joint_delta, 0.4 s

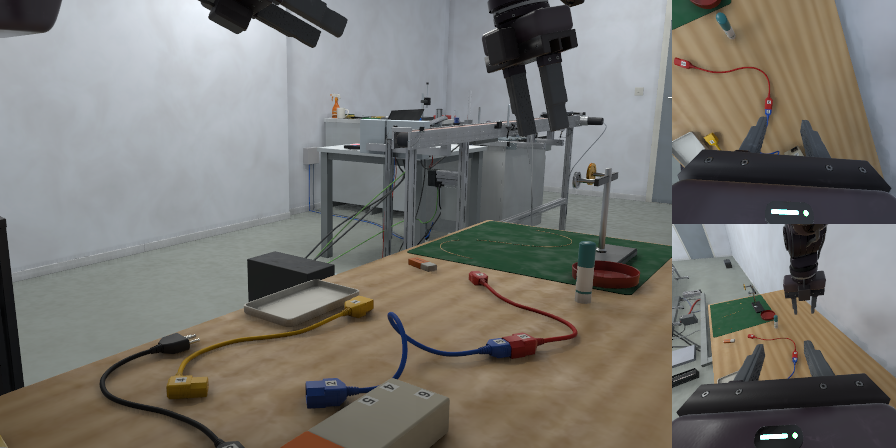R joints 105 9 -123 92 2 -8 -77, 551 215 395, 36 82 -43, 93 -36 10, 56. L joints 92 18 -136 17 -59 37 -13, 718 417 292, 23 7 -97, 87 -47 17, 48. Torso joints 890. Camera 1040 -294 332, -66 72 -21, 74 68 0

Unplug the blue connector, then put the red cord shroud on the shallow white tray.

R499499498500503499499500 L499499494500506504506501 T462
